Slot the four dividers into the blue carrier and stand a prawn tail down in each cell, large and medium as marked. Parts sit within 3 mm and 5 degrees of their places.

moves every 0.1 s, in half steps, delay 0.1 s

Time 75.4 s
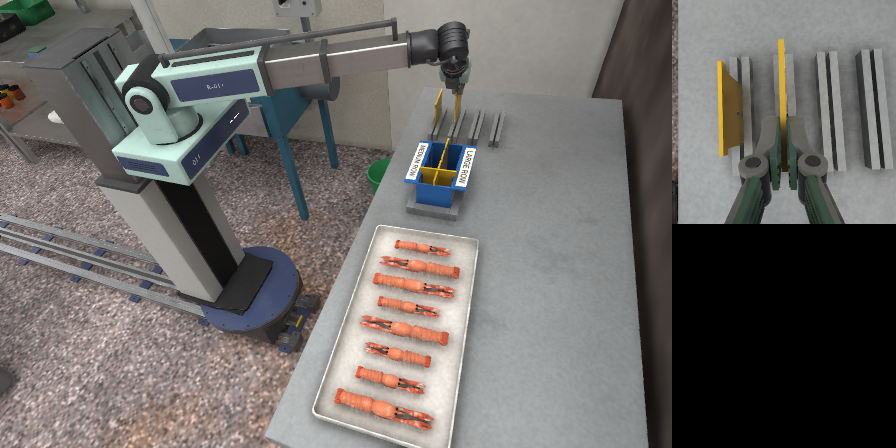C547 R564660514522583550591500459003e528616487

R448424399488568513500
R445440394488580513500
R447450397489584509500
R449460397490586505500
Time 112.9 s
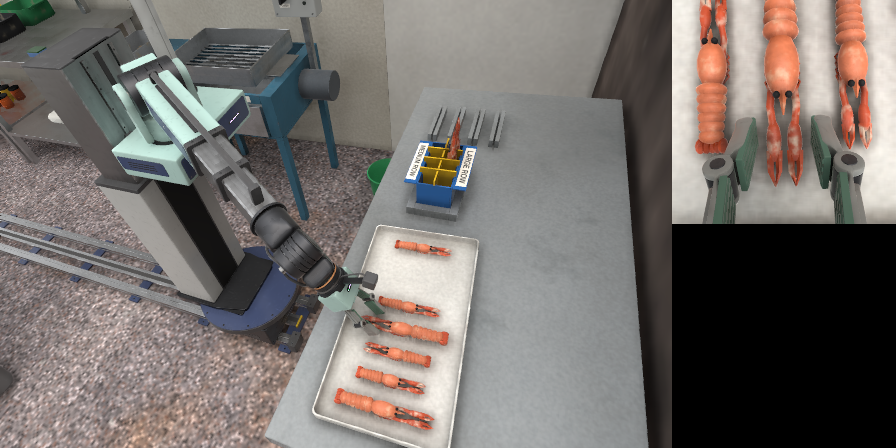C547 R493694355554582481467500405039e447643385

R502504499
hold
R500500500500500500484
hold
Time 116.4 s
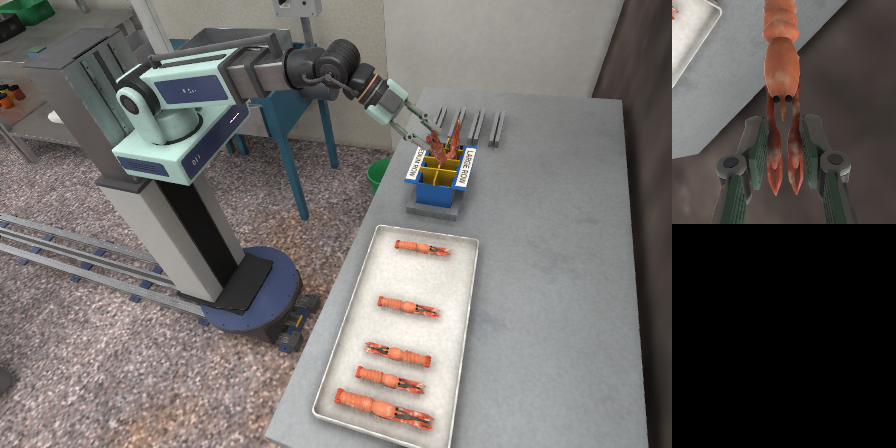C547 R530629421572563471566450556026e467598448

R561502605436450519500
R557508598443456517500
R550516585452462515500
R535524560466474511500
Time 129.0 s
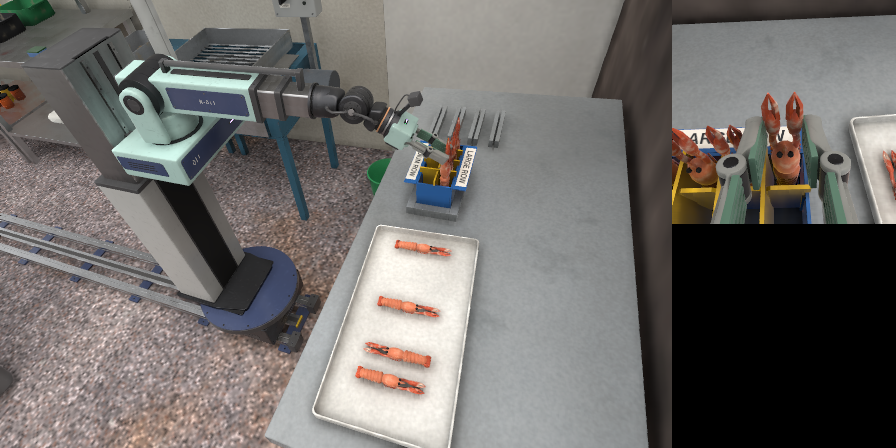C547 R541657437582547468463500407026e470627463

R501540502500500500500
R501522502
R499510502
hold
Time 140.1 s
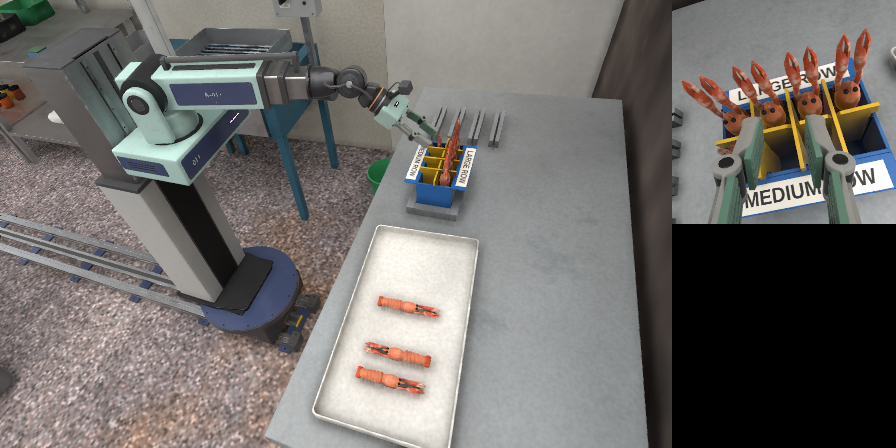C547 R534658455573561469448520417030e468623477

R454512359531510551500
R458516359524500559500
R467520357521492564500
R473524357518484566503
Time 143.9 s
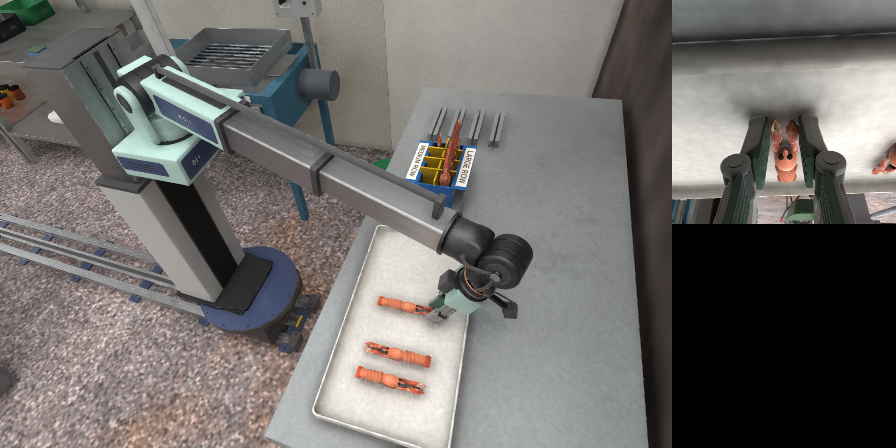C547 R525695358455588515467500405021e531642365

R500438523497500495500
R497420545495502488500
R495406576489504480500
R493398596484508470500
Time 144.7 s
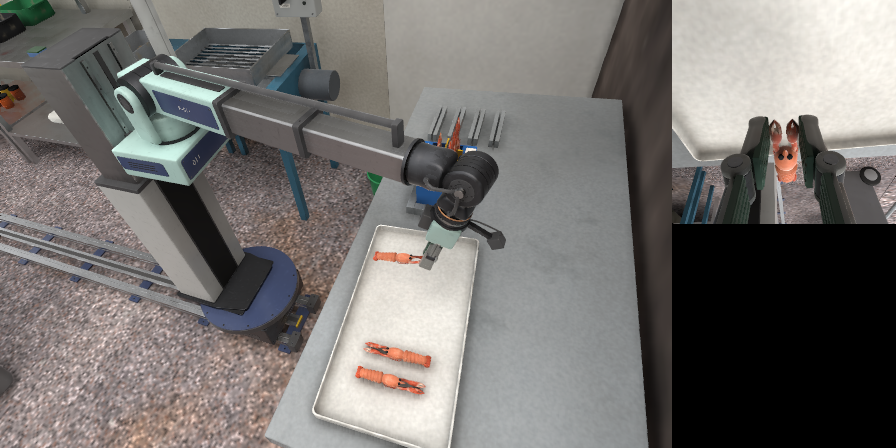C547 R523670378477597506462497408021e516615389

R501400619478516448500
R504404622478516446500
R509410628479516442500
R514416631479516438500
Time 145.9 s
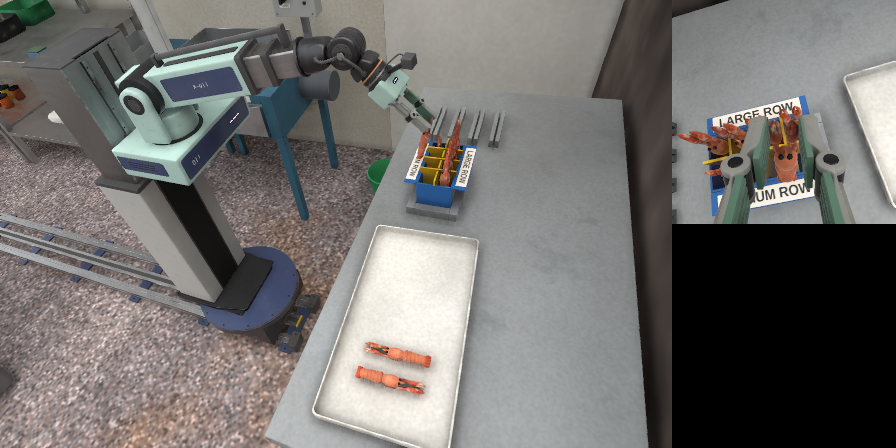C547 R532635445570564470451514414021e468602468

R531522578469482485500
R519526547476486489500
R510522522485492494500
hold
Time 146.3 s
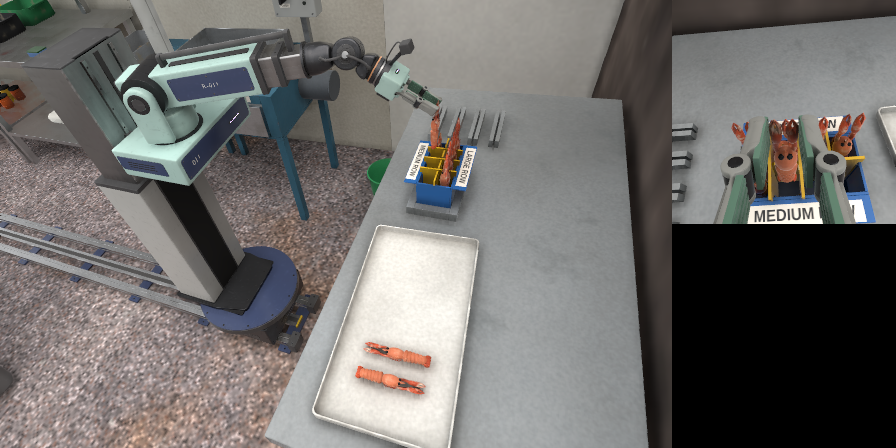C547 R538638460580550467461502408021e468612482

hold
hold
hold
R498516499
R498534499
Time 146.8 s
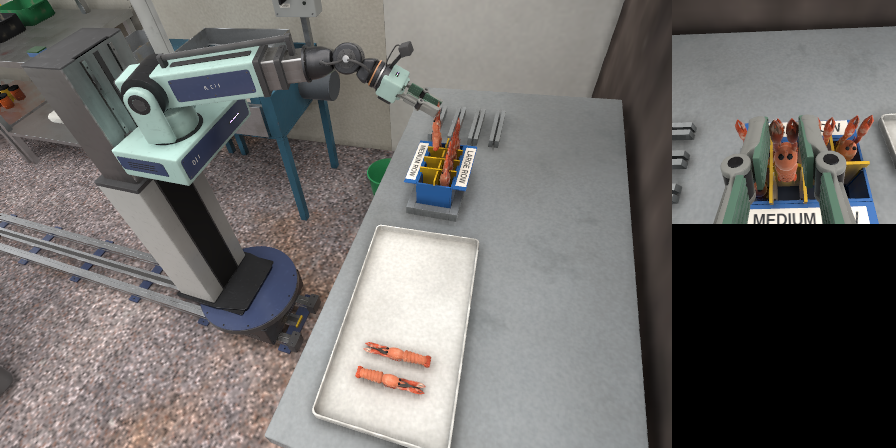C547 R539640461582548467463500407021e467614483

R500562500
R500584500
R500598500
R500602500
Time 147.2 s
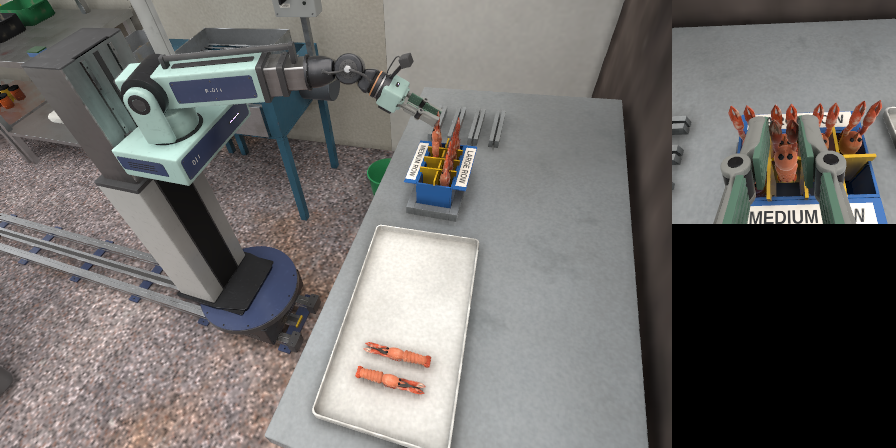C547 R539648461582547467463500407021e467621483

R500590500
R500574500
R498554501
R498540501
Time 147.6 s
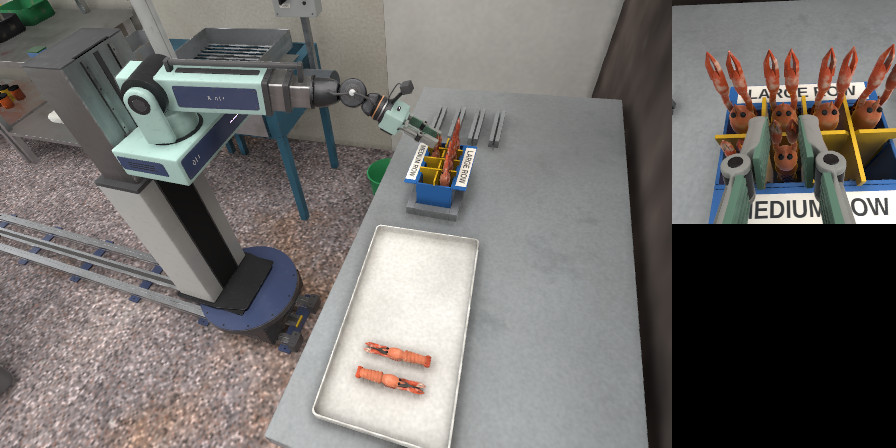C547 R539664461582547467463500407021e467633483

R498524501
R500512500
hold
hold
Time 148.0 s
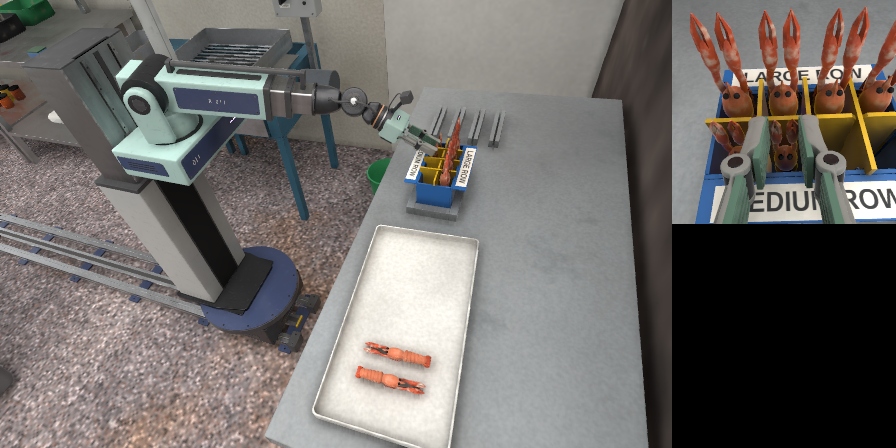C547 R538669461582547467463500407021e467637483

R500502500500500500510
R500502500500500500506
hold
hold
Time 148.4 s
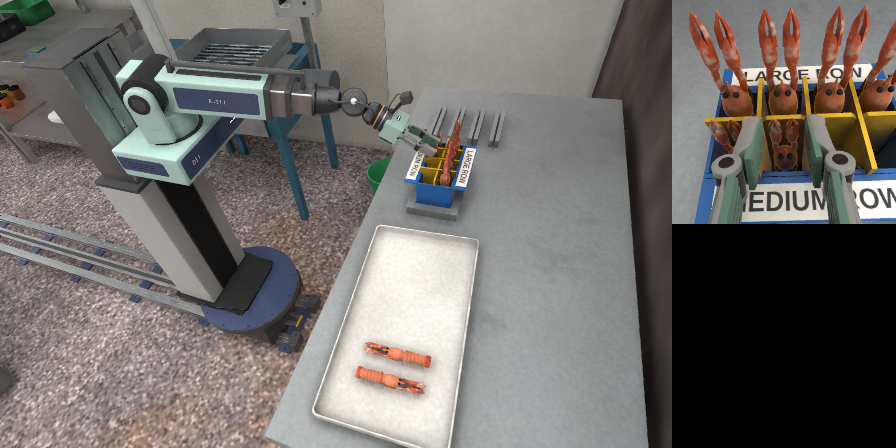C547 R538669461582548467463500407030e467638483

hold
hold
hold
hold
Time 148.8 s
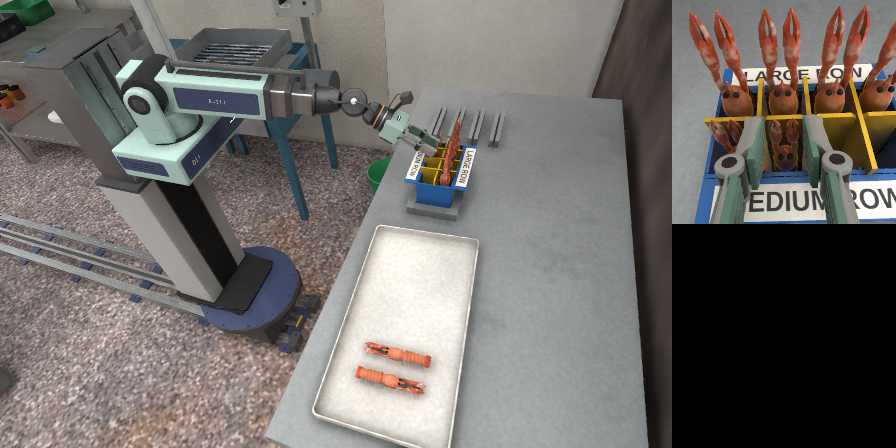C547 R538669461582548467463500407027e467638483

hold
R488492505
R472484509
R449476504
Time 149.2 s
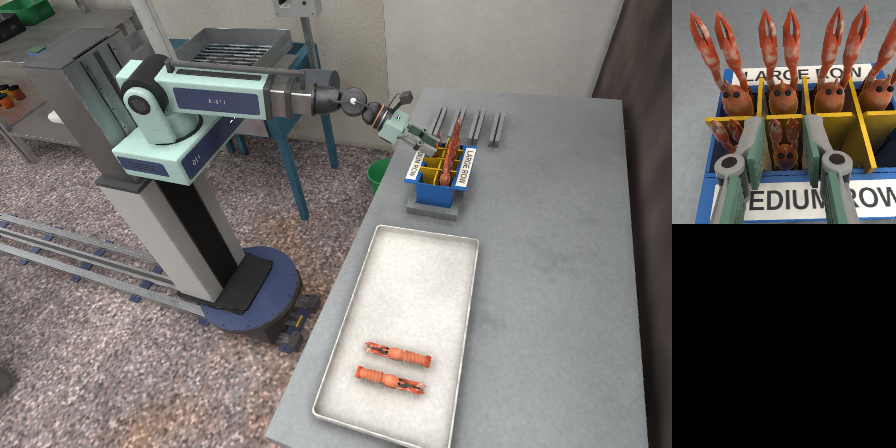C547 R538669462582548467463500407027e467638483

R433474487499500502500
R428486446501500504500
R432502405502500507503
R436514375504498509500
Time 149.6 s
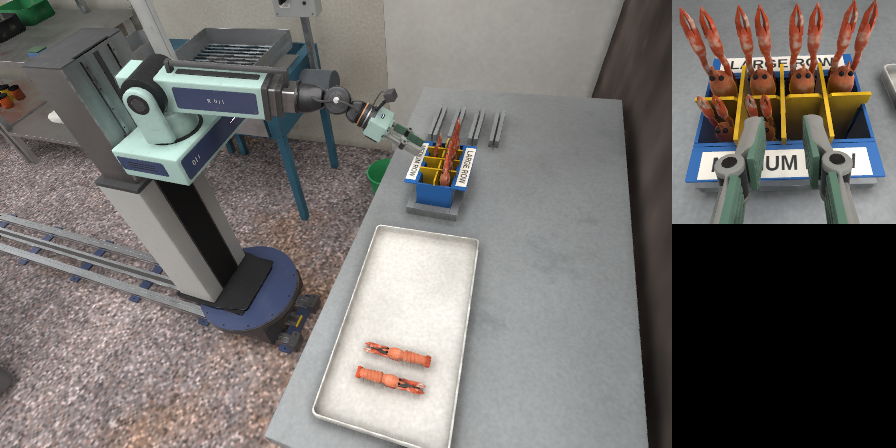C547 R527665457581549467463499407027e458634481

R438518363505498512500
R437518361504498514500
R437520361506500514500
R438520363506498514500
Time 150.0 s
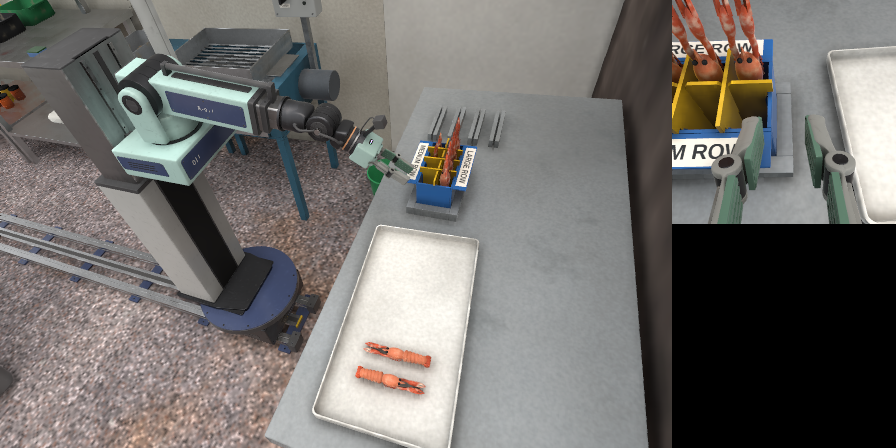C547 R517668434578555470464499407030e451633463

R436520363506498516500
R436518363506498516500
R437518361506498516503
R437518361508498517500
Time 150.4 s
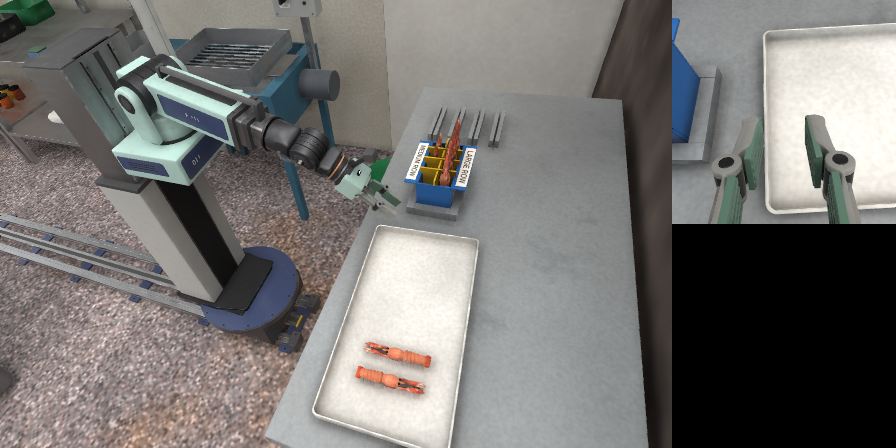C547 R507671411573563473465500406030e446632443

R437520361507498519500
R437520361507500519500
R436520363505500518500
R437520361506500516500
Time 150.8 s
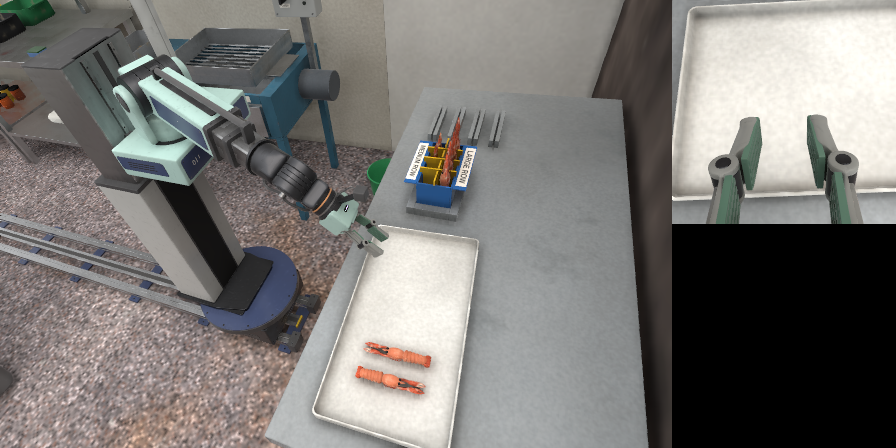C547 R497675387566571476466500406033e442632420

R437518361506498516500
R437520361506498514500
R438522363504500514503
R449530375503500511503
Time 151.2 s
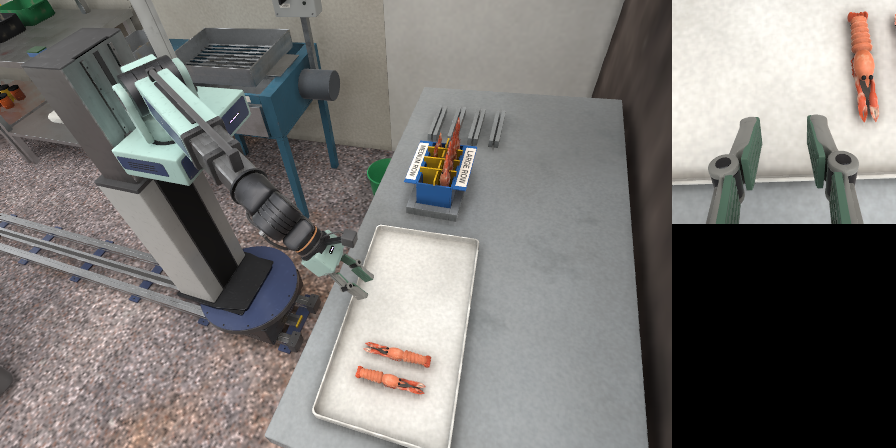C547 R487678363560577480468500405033e439631397

R463536391503500511503
R484542420
R498540449502500507500
R505528476
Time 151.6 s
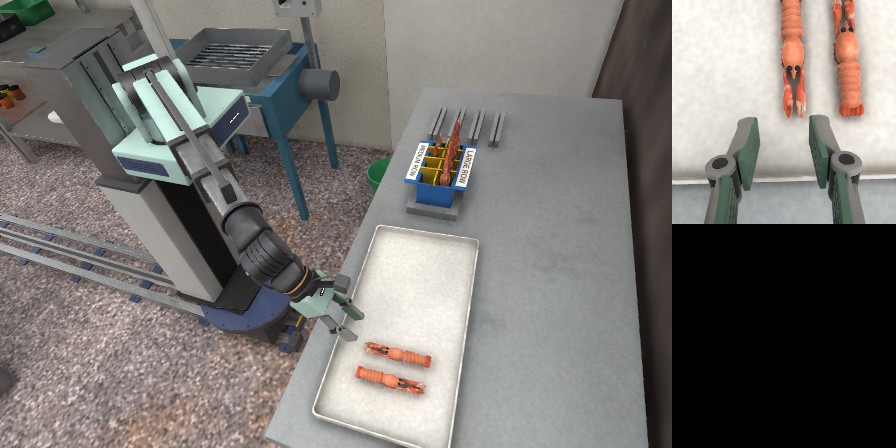C547 R482684345556581481468500405036e437634378

hold
hold
hold
R505508497
R512518495
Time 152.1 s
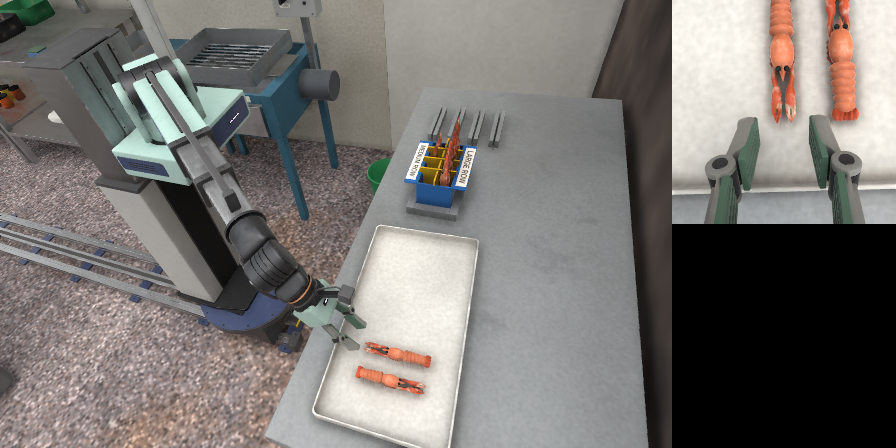C547 R483687343555582481468500405036e438637375

R521530494
R526536491
R526536491
R521532492
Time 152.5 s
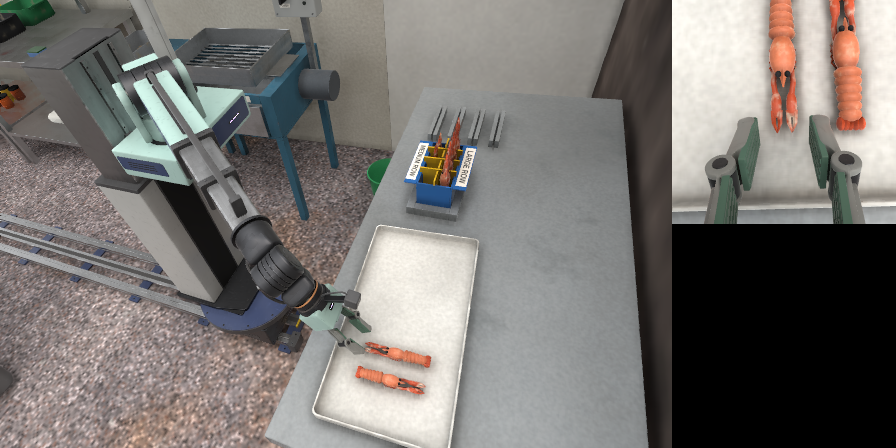C547 R485691343555582481468500405036e441640374

R514522494
R507512498
R502504499
hold
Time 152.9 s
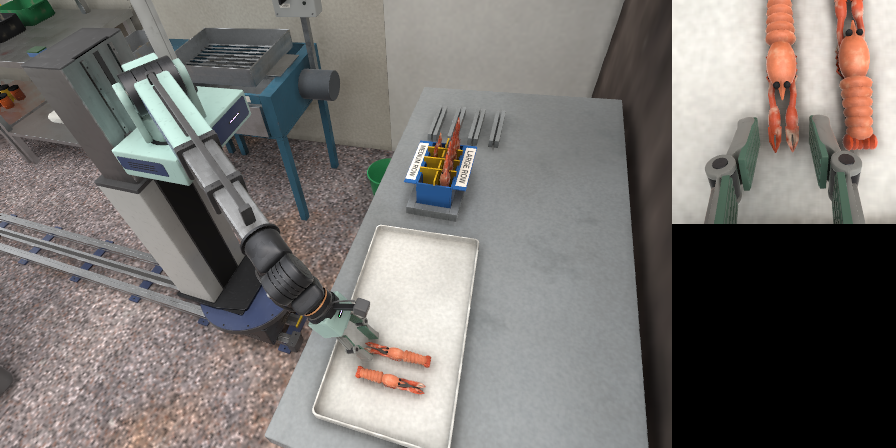C547 R488695341555582481468500405036e444644373

R502500501500500500482
hold
hold
R500500500
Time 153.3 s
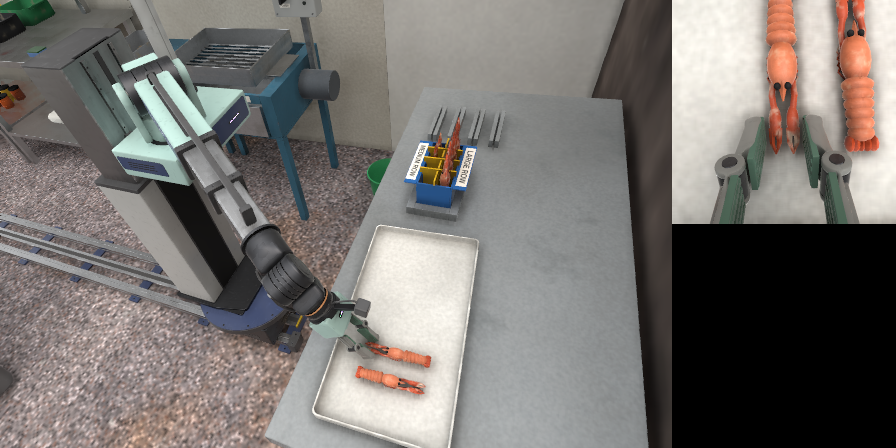C547 R489695342555582481468500405022e444644373

hold
hold
R500500500500500500496
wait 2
R500484500
R501466504500498500500
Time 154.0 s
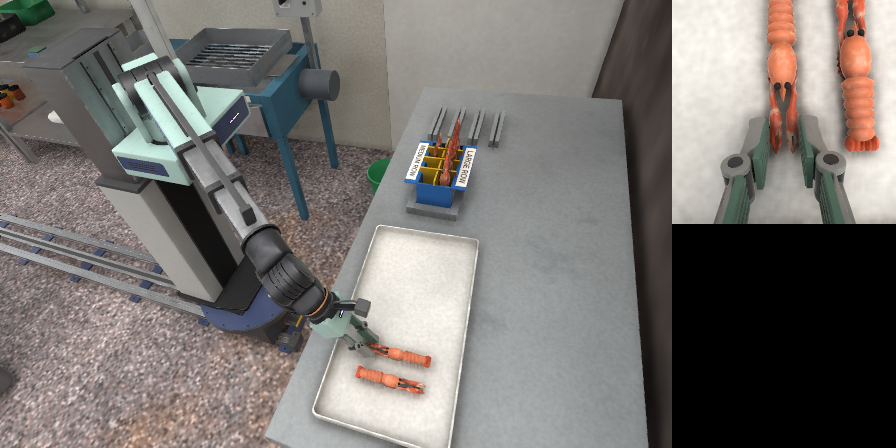C547 R489695342555582481468500405021e444644373

R505440520496492501500
R509424540487484500500
R515412569476470503500
R521406592467458505500
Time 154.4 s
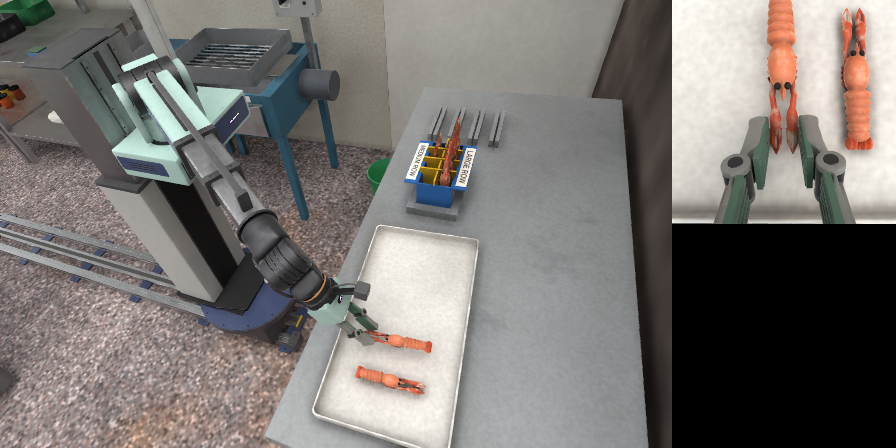C547 R489685345555581481473496404021e444638375

R525404607458448507500
R527404614454440509500
R527402614447436510500
R527402614445432511500
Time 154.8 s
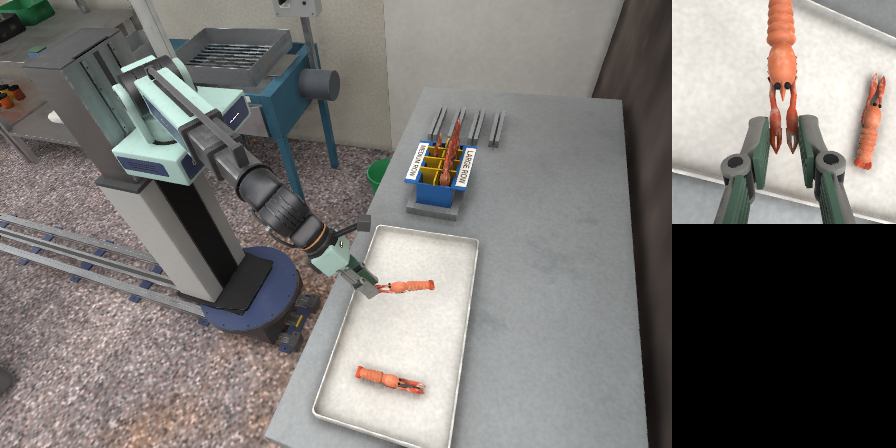C547 R493669363558579479503472404021e444625392

R530406613443432510500
R531412613441432510500
R533420610440432512500
R534426606438434513500
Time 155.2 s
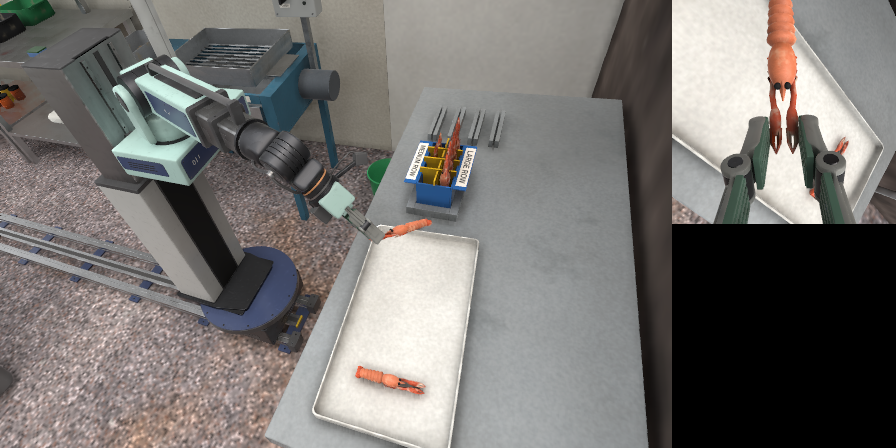C547 R497653383562575477540444428021e444613411

R537436601438434513500
R540442599438436513500
R543450596437436515500
R545456595435438516500
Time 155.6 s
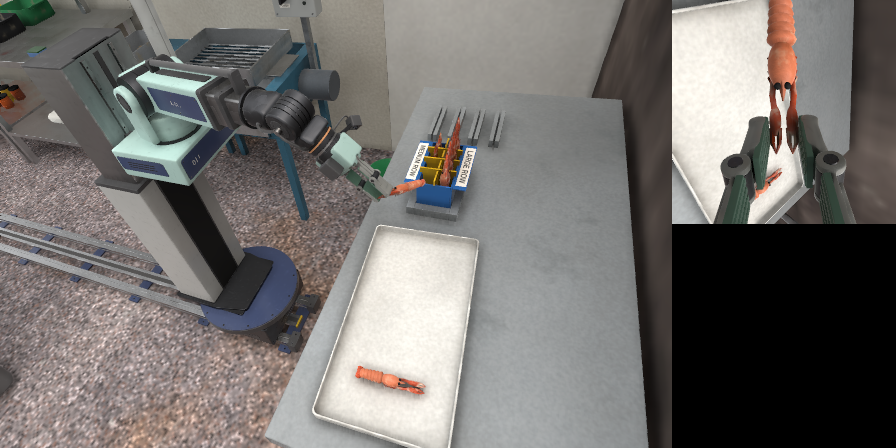C547 R503642400567570475565429472021e445606428

R548464591433438516500
R550470592433438516500
R553478590433440516500
R557484592432440518500
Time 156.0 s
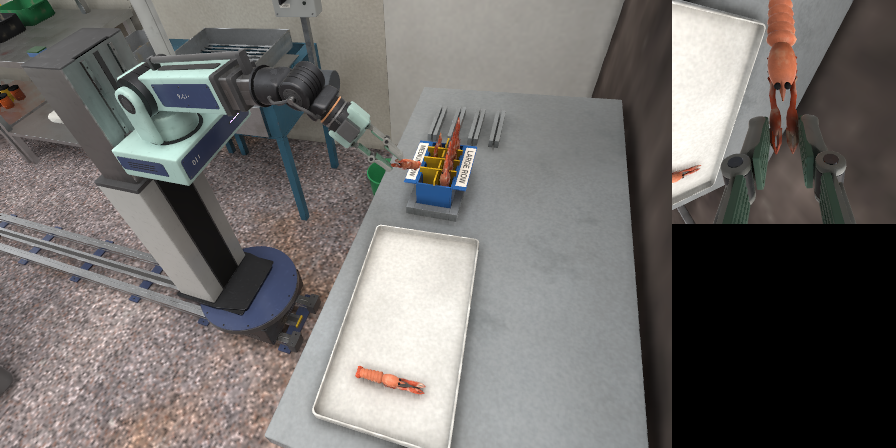C547 R511636416570566472571434525021e449603442

R564490594432442520500
R569496597432444520500
R574500603434446520500
R576502604436448519500
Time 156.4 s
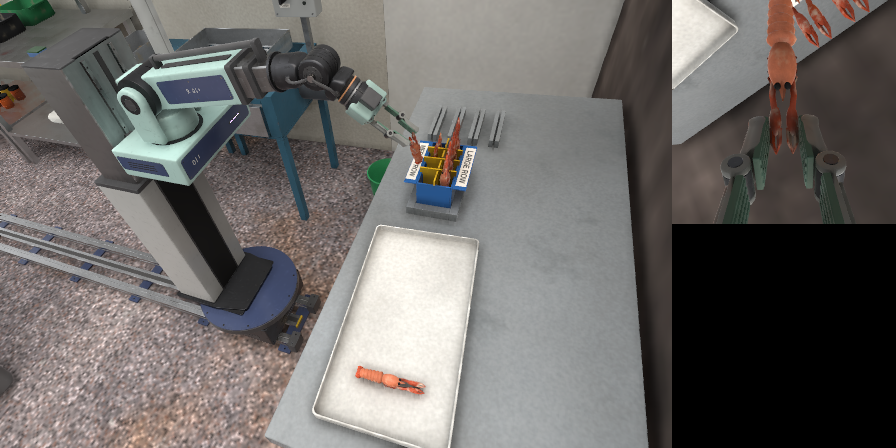C547 R521635432573562470561461569021e455603456

R572506596442454519500
R561514583452462515500
R543524559466472511500
R527528537479484506500
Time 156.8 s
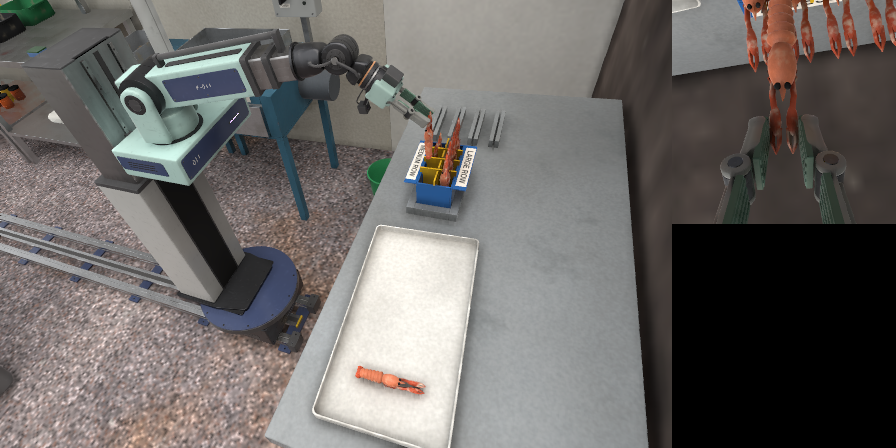C547 R532636448575559469542493590021e464605470

R513522518491492504500
hold
hold
hold
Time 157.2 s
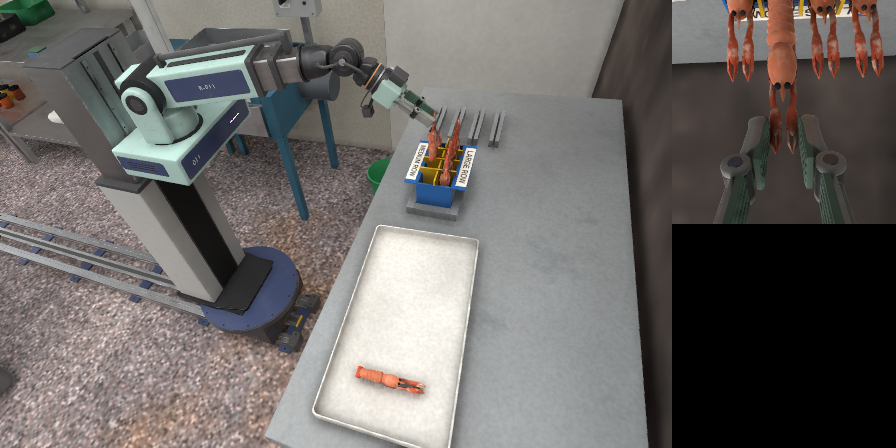C547 R535640452576558470537500593021e467609474

hold
R500516500
R500534500
R500562500
R500582500
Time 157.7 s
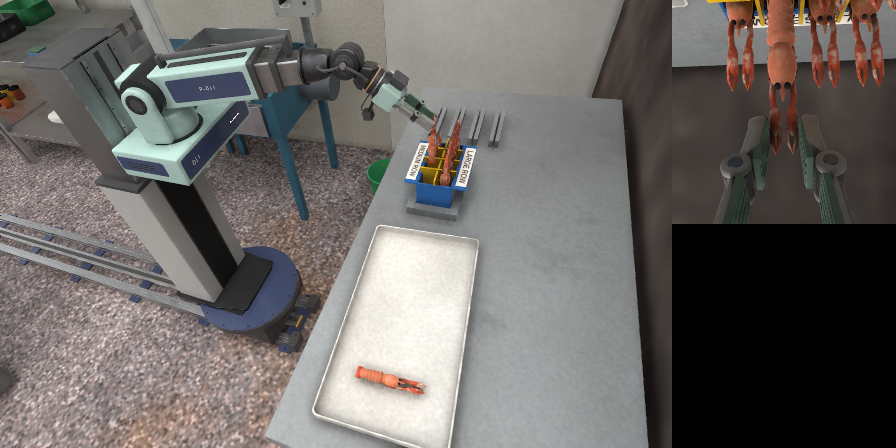C547 R535643452576558470537500593021e467611474

R498598499
R498602499
R498590499
R500574500
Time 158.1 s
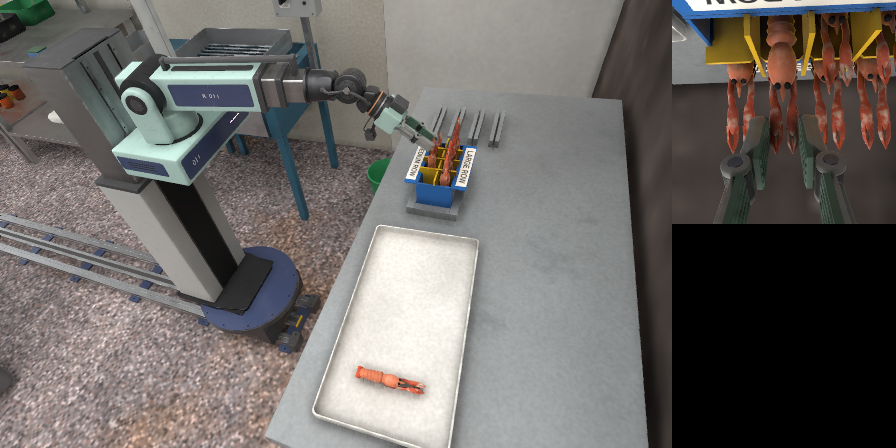C547 R534659452576558470537500593021e467623474

R499554502
R499540502
R500524500
hold
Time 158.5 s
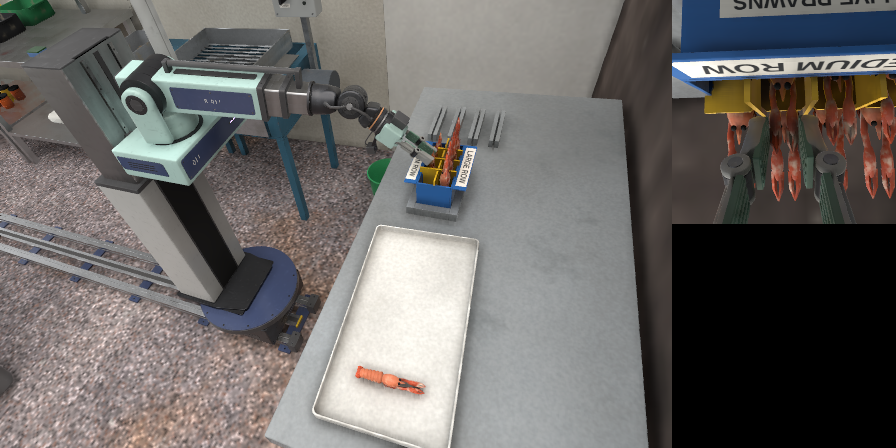C547 R534668452576558470537500593021e467632474

hold
hold
R500500500499500502510
R500500500499500502506
hold
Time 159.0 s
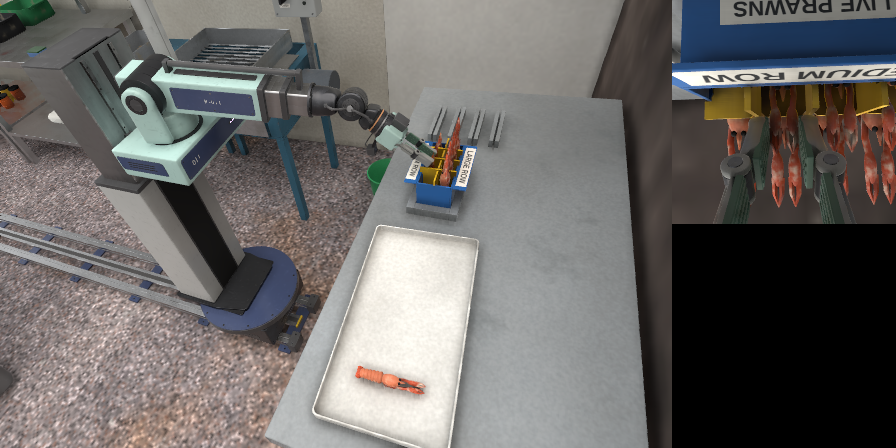C547 R534669452576558470537500593023e467633474

hold
hold
hold
hold
hold
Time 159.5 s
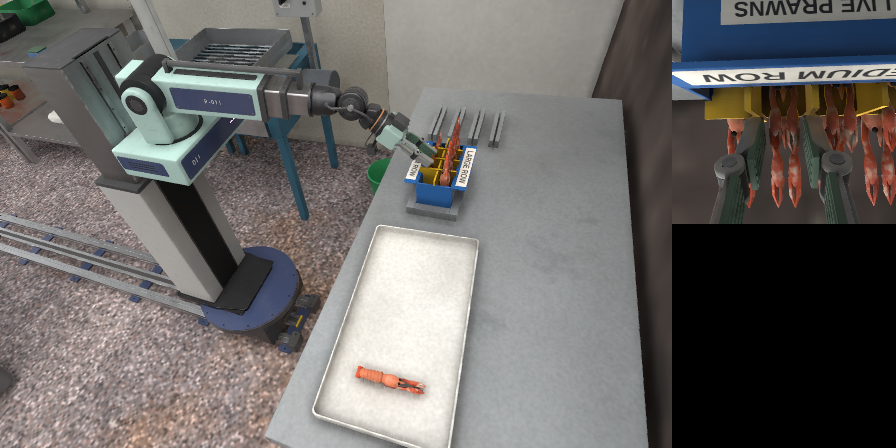C547 R535669452575558470537500593027e467632474

R488492505
R474480509
R457468506507504498500
R450462492518512497500
R458468459537526494500
